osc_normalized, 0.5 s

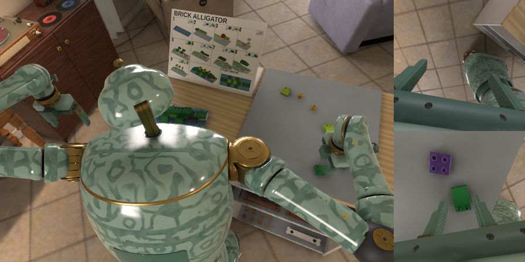R 239 -515 54, 1 -1 -100, -100 -7 -1, 44. L 335 353 196, 0 0 -100, 0 -100 0, 110. Base. Camera -162 -183 857, 56 11 -82, 5 -99 -11

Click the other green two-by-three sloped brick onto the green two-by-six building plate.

[-0.014, 0.023, -0.055, 0.001, 0.001, -0.014, 0.19, 0.000, 0.000, 0.000, 0.000, 0.000, 0.000, -1.00, 0.000, 0.000, 0.000]
